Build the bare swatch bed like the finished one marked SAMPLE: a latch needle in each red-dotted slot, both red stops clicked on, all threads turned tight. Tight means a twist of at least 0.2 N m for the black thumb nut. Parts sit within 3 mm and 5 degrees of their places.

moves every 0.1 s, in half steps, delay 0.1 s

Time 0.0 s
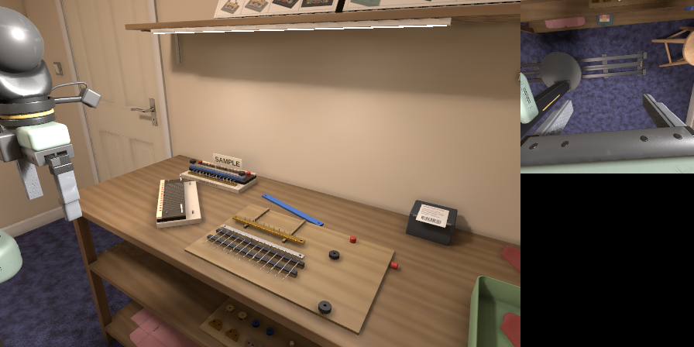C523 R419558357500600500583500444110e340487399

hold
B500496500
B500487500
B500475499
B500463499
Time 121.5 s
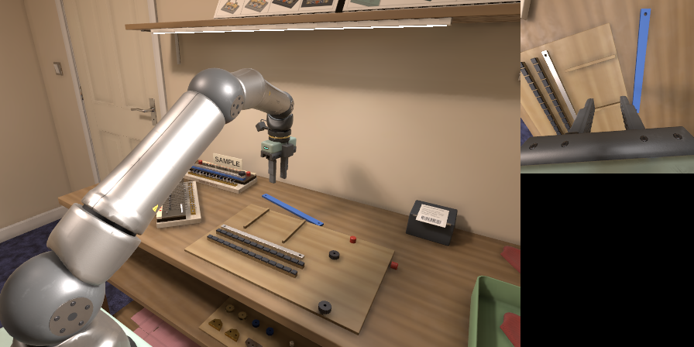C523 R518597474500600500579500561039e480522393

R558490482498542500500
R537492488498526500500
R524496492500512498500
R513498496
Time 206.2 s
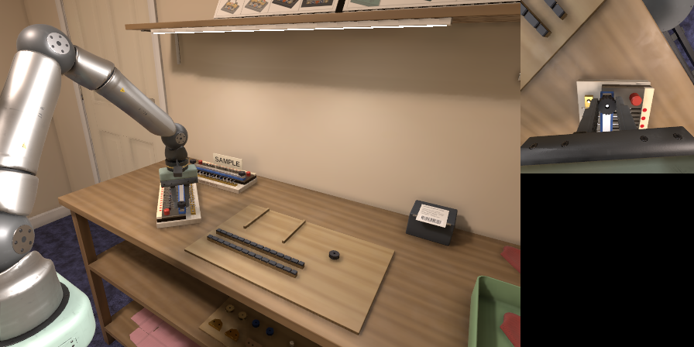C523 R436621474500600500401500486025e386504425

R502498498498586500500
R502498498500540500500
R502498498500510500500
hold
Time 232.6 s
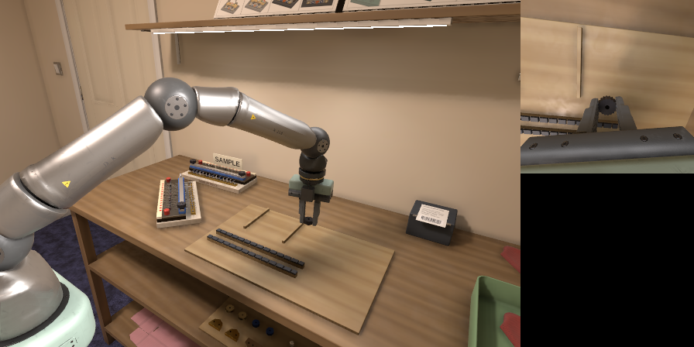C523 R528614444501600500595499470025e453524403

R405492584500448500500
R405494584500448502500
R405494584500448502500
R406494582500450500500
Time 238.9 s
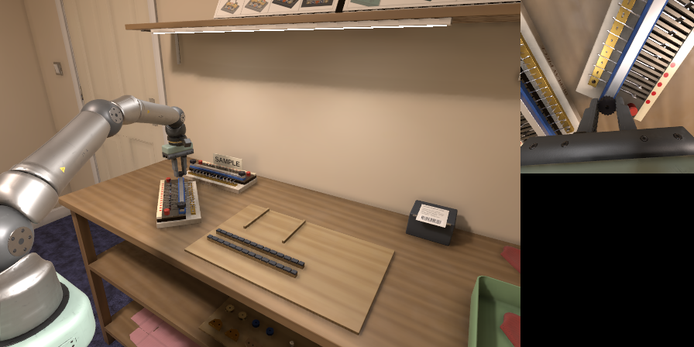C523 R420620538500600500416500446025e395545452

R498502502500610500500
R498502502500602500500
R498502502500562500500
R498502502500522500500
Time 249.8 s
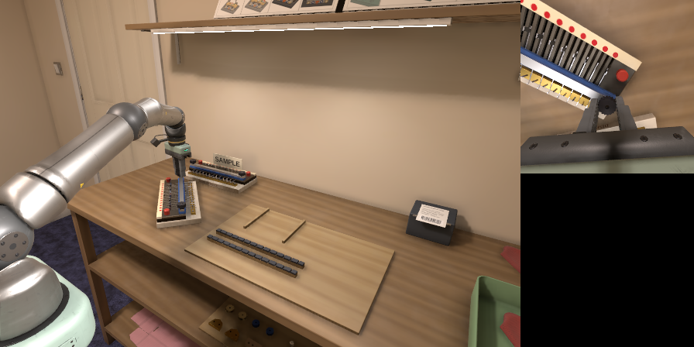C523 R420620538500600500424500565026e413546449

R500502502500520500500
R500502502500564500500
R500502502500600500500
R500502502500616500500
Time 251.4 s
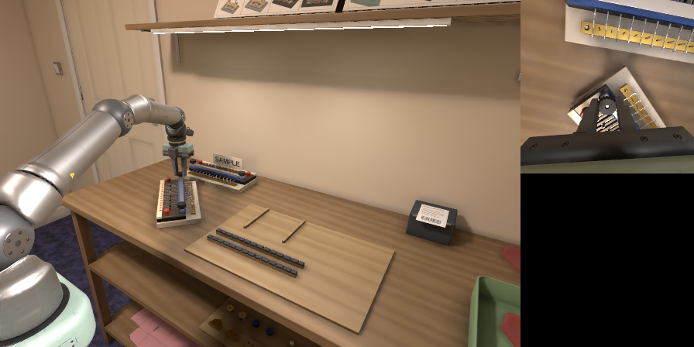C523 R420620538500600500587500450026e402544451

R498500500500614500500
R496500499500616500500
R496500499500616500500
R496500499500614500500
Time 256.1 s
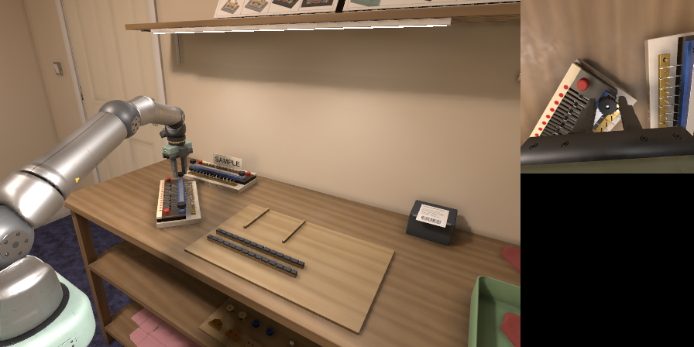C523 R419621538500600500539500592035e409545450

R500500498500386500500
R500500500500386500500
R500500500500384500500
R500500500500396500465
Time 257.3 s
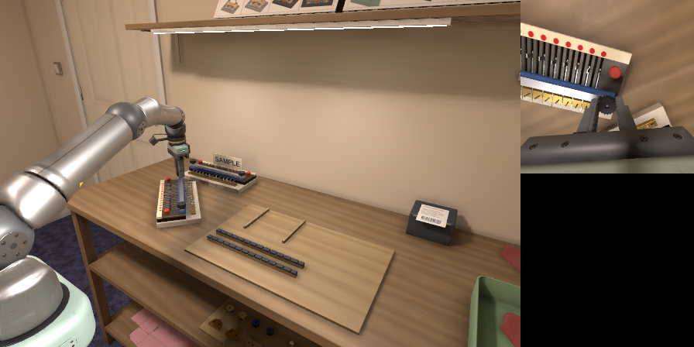C523 R420620538500600500463500593025e411545449

R498500502500616500500
R498500500500616500500
R498500500500616500500
R498500500500616500500
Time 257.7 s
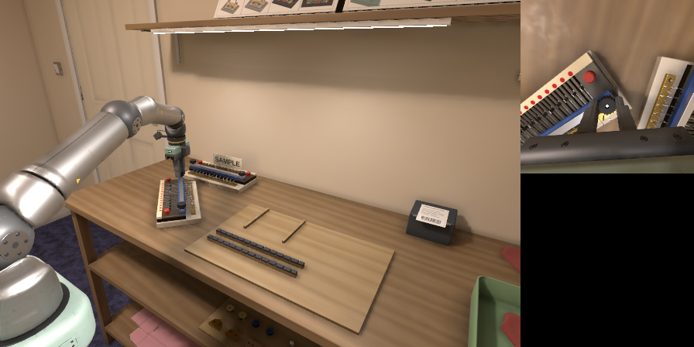C523 R420620538500600500549500587025e408545450

R498500500500616500500
R498500500500616500500
R498500500500614500500
R498500500500614500500
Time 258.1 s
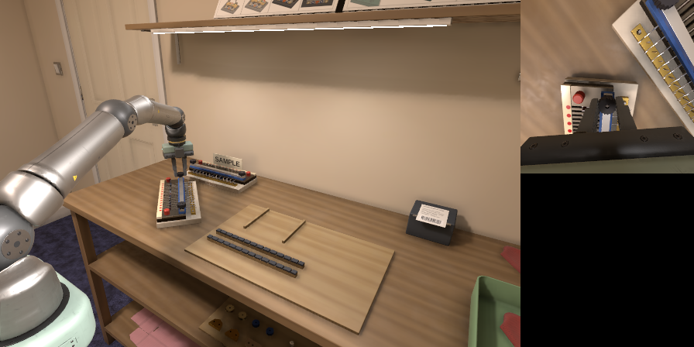C523 R420620538500600500598500518025e404544451

R498500500500616500500
R498500500500616500500
R498500500500614500500
R498500500500616500500
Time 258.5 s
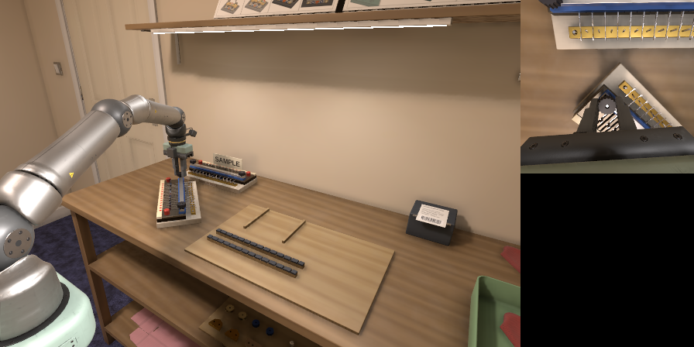C523 R420621538500600500577500436025e401544451

R498500500500616500500
R498500500500616500500
R498500500500616500500
R498500502500614500500
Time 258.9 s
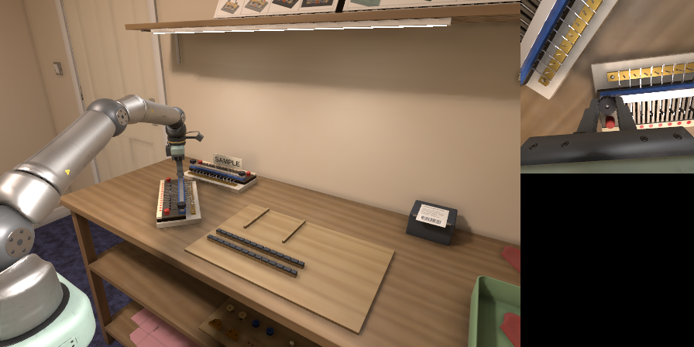C523 R420621538500600500500500400025e398544452

R498500502500614500500
R498500502500616500500
R498500502500616500500
R498500502500616500500
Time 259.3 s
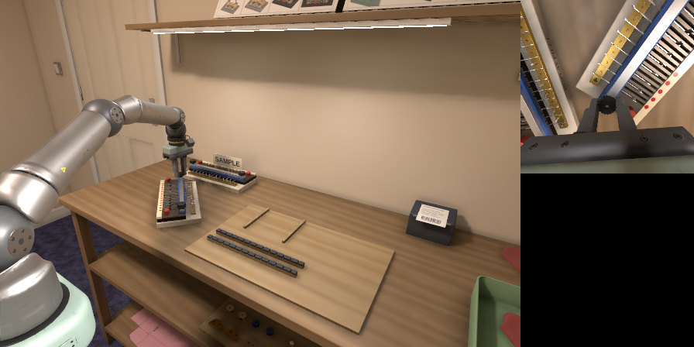C523 R420621538500600500423500436025e395545452

R498500502500614500500
R498500502500604500500
R498498502500562500500
R498498502500520500500
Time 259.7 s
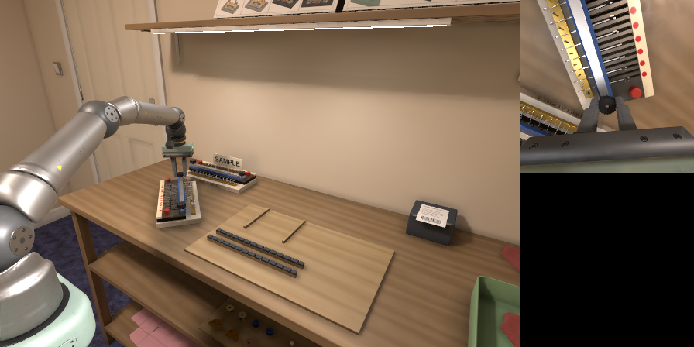C523 R420621538500600500400500510025e393546453

hold
hold
R500500500500500500500
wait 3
R500500500500498500510
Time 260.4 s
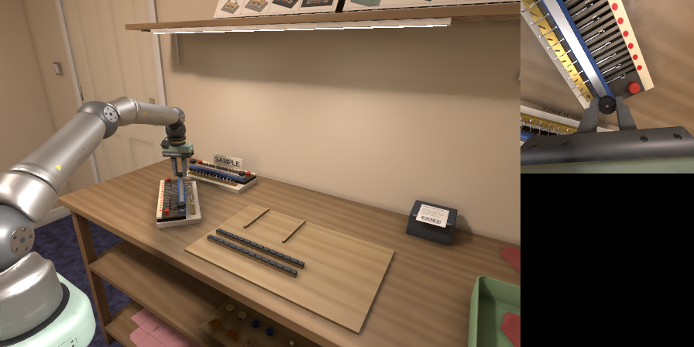C523 R420621538500600500401500514025e392546453

hold
R500500500500500500500
hold
R500500500500494500500
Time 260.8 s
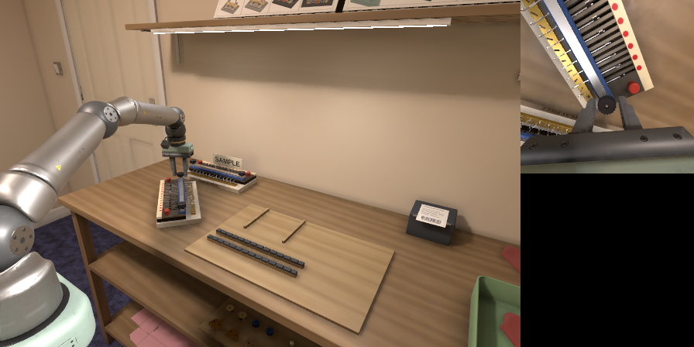C523 R420621538500600500401500513035e393546453

R500500500500456500500
R500500502500412500500
R500500500500390500500
R500500500500384500500
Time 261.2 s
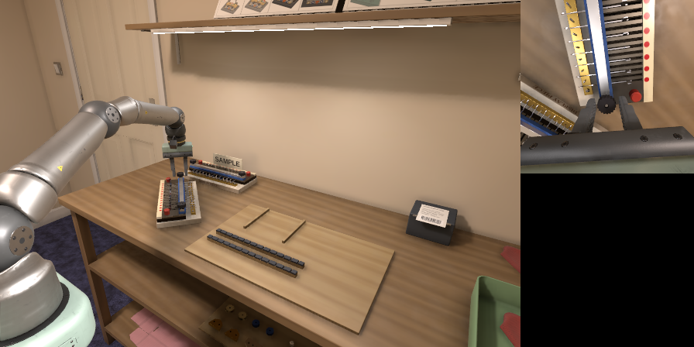C523 R420621538500600500409500459035e394545453

R500498500500384500500
R500500500500384500500
R500500500500386500500
R500500500500386500500
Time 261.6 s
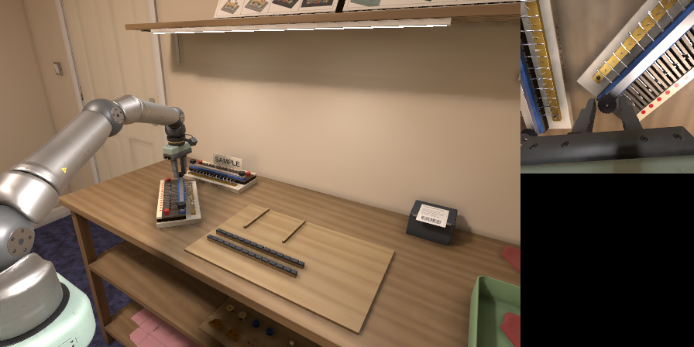C523 R419621538500600500473500404035e397544452

R500498500500384500500
R500500500500384500500
R500500500498384500500
R500500500498386500500
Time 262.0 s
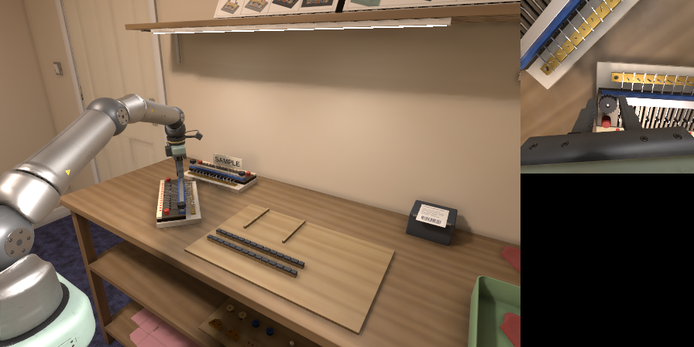C523 R420620538500600500558500418035e401544451

R500500500500386502500
R500500500500384502500
R500500500500384500500
R500500500500384500500
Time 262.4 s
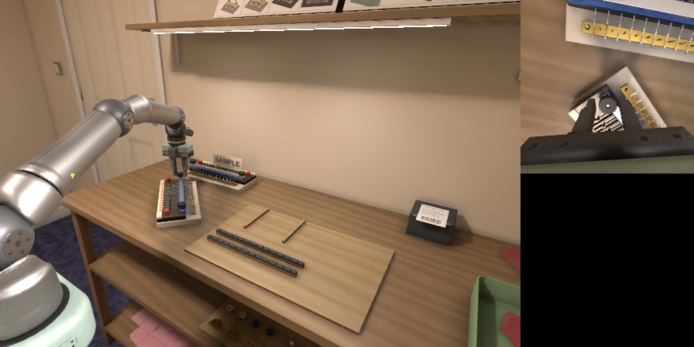C523 R419621538500600500600500492035e404544451

R500500500500386500500
R500502500500386500500
R500500500500384500500
R500500500500384500500
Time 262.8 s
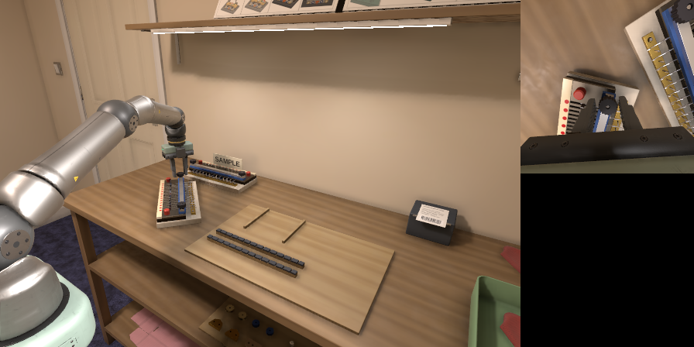C523 R419621538500600500570500572035e407545450

R500500500500386500500
R500500500500384500500
R500500500500384500500
R500500500500386500500
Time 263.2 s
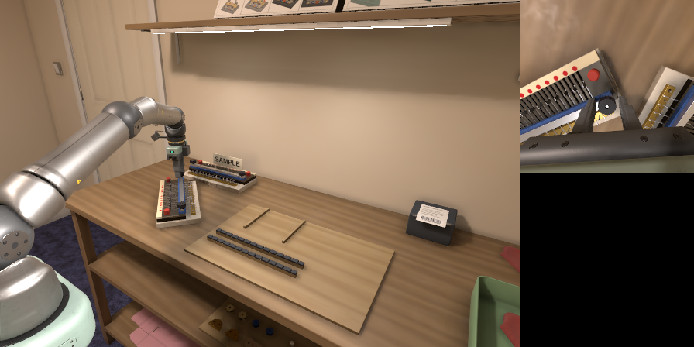C523 R420620538500600500490500599035e410546450

R498500500500386500500
R500500500500390502465
R500500500500428502500
R500500502502474500500
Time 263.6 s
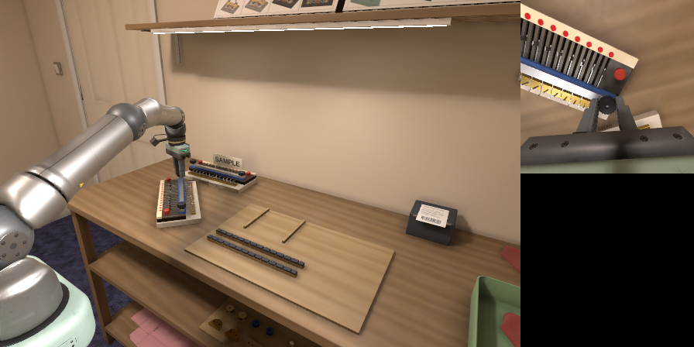C523 R420620538500600499425500567026e413547449

hold
R500500502500506500500
R500500502500542500500
R500500502500586500500
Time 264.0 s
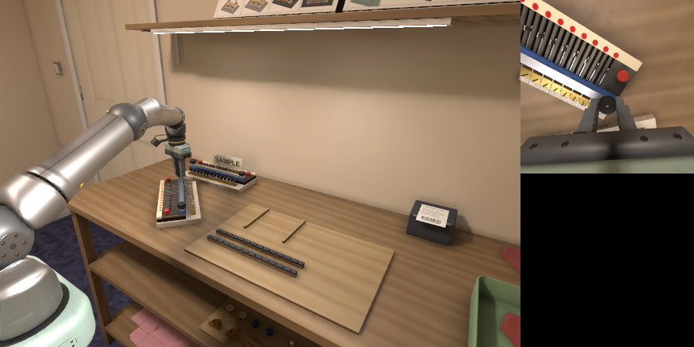C523 R420620538500600500433500574026e412546449

R500500502500608500500
R500500502500612500500
R500500502500612498500
R500500502500612498500
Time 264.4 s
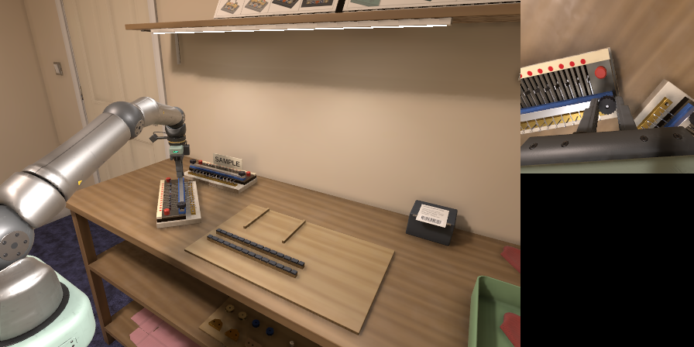C523 R420620538500600500509500600026e410545450

R500500500500610500500
R500500500500610500500
R500500500500610500500
R500500500500610500500
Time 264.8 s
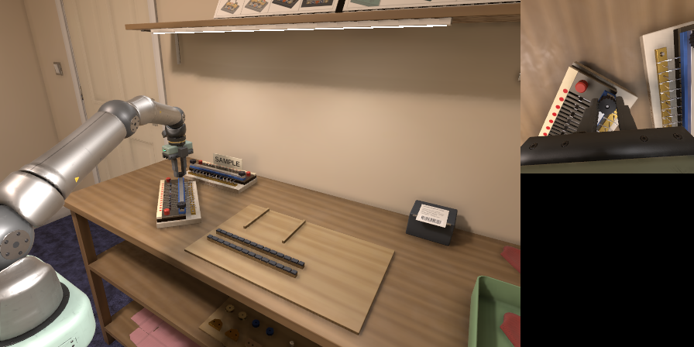C523 R420620538500600500580500560026e407544450

R498500500500610500500
R498500500500612500500
R498500500500612500500
R498500500500610500500
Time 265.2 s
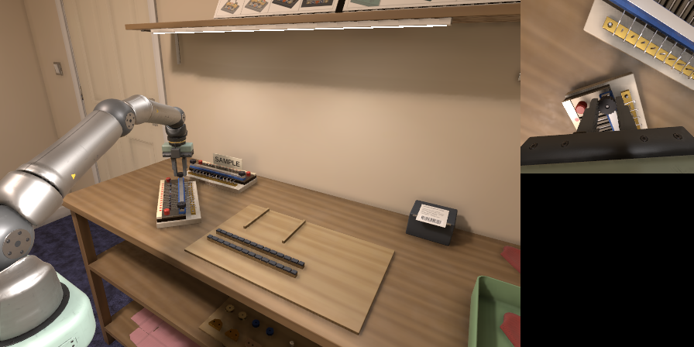C523 R420621538500600500598500479026e404544451

R498500500500610500500
R498500500500610500500
R496500499500610500500
R496500499500610500500
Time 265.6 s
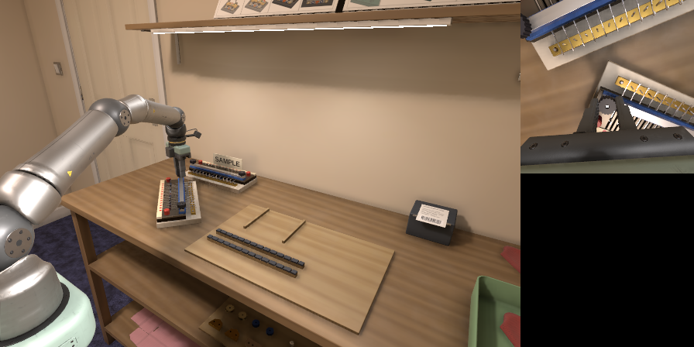C523 R420621538500600500550500414026e400544451

R496500499500612500500
R496500499500610500500
R496500501500594502500
R500500500500576502500
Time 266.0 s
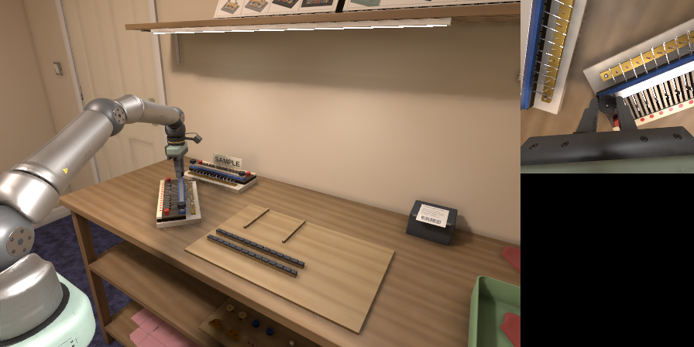C523 R419621538500600500475500403026e397544452

R502500500500566500500
R502500498500564500500
R500500498500542500500
hold
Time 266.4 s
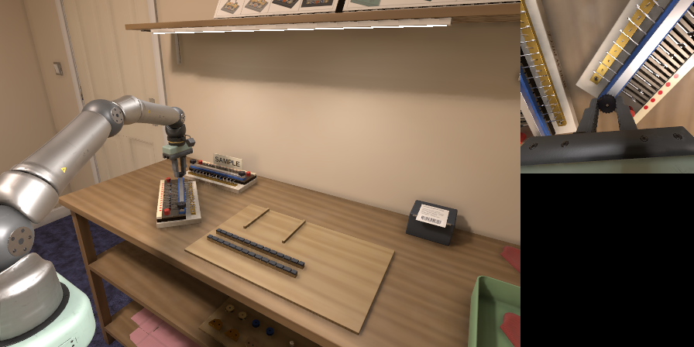C523 R420621538500600500438500422026e396544452

R500500500498504500500
hold
R500500500500502500500
hold
hold
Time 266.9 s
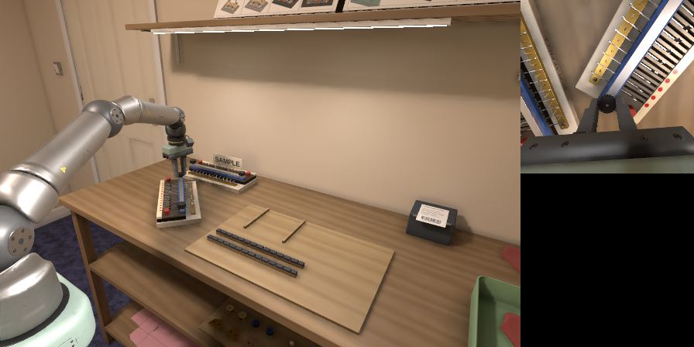C523 R420621538500600500437500423026e396545452

R500500500500520500500
R500500500500540500500
R500500500500548500500
R500500500500548500500
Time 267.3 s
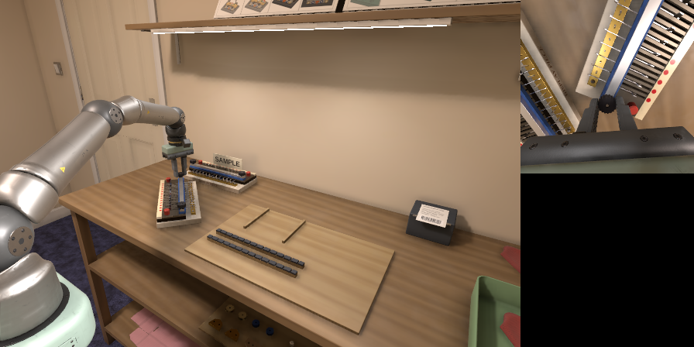C523 R420621538500600500420500439026e395545452

R500500498500546500500
R498500500500542500500
R498500500500528500500
R498500500500512500500
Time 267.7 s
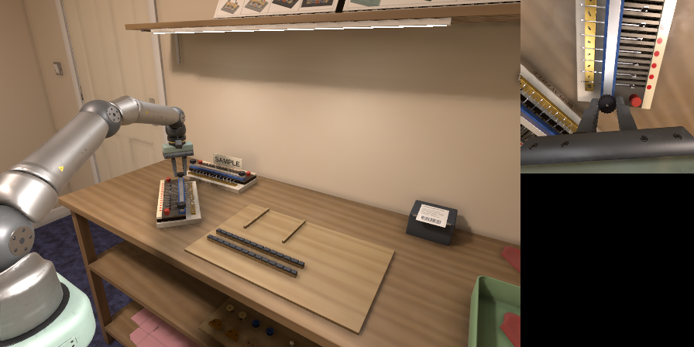C523 R420621538500600500407500463026e394545453

hold
hold
R498500498498502500510
R498500498498502500509
R500500500500500500500
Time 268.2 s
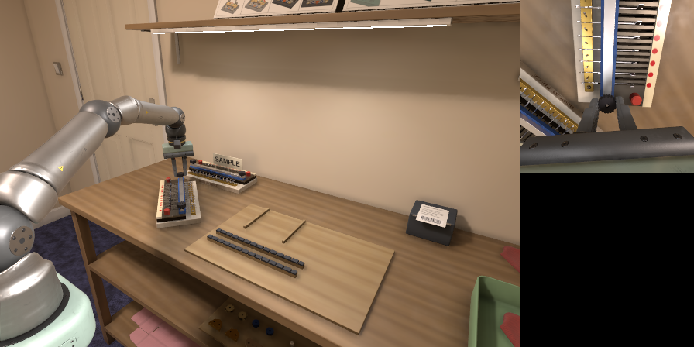C523 R419621538500600500406500465036e394545453

hold
R500500500
hold
hold
R500486500
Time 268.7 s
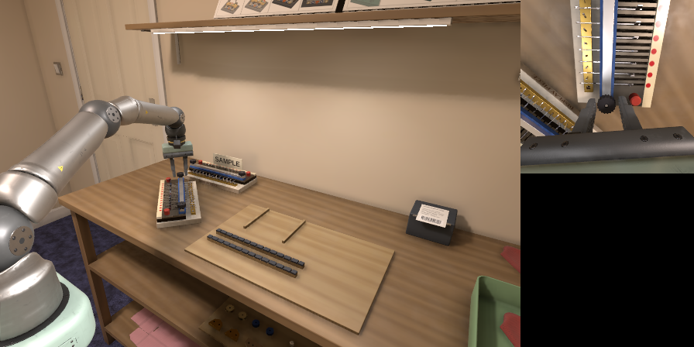C523 R419621538500600500406500465035e394545453

R500470498500498500500
R502450488500482500500
R503436474500460500500
R504432458500438500500
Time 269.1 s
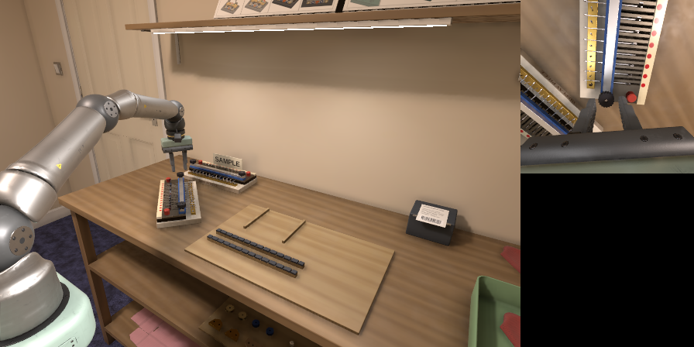C523 R420611535500600500413500451035e394537450

R503438448500420500500
R505446438500412500500
R504452432498412500500
R505456428498412500500
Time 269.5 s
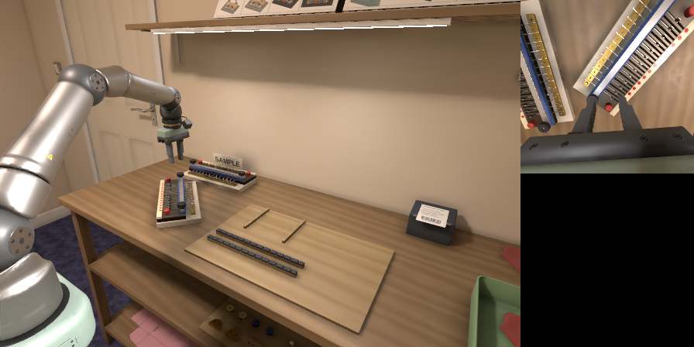C523 R421598522500600500459500409035e394518438

R507462428500414500500
R506468434500424500500
R504474446498438500500
R503482462498460500500
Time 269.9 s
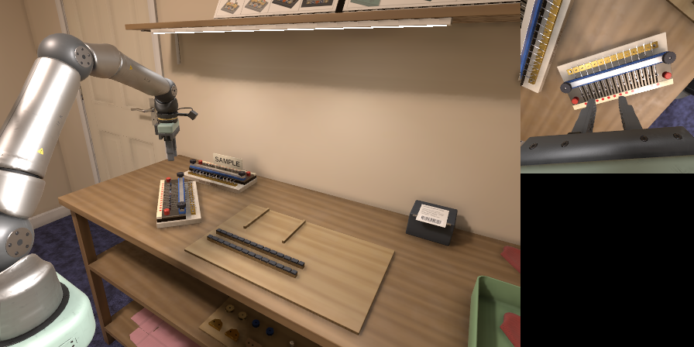C523 R422591508500600501515501401035e396505425

R502488476498480502500
hold
R500498498500498500500
hold
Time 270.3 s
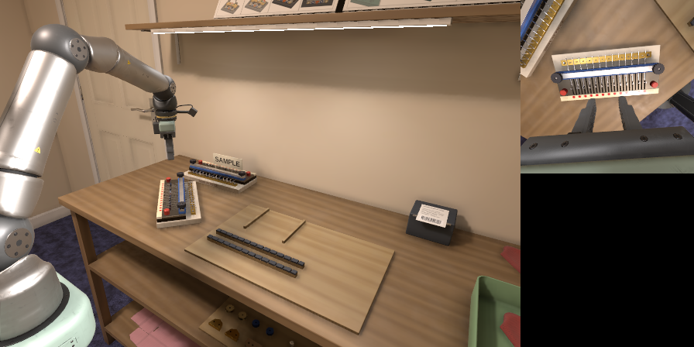C523 R422590505500600500524500403035e397503422

hold
hold
hold
hold
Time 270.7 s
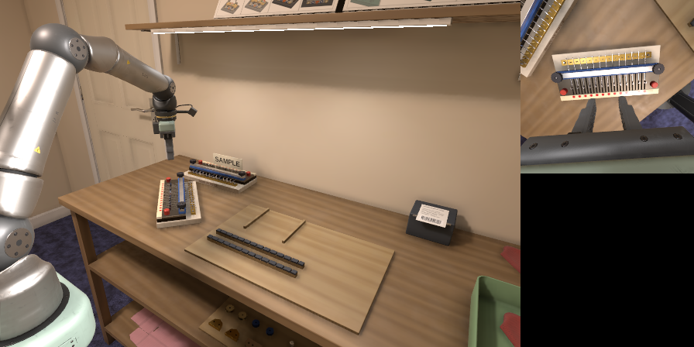C523 R422590505500600500524500403035e397503422

hold
hold
hold
hold
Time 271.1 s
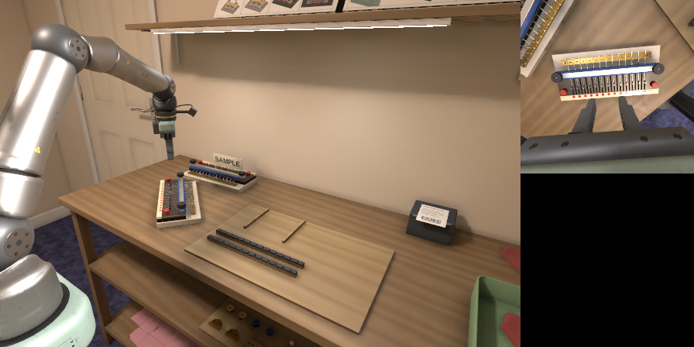C523 R422590505500600500524500403035e397503422

done
